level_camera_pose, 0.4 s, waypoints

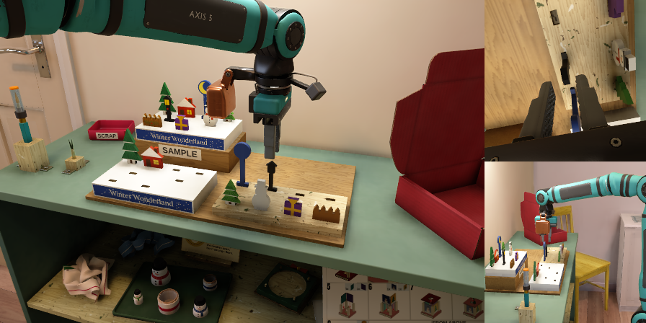R 57 331 719, 0 100 0, -32 0 -95, 24. Camera 454, 0 45 90, 100 1 0
R514583430500600500468500405024

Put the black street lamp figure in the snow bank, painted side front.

R514593430500600500468500405024
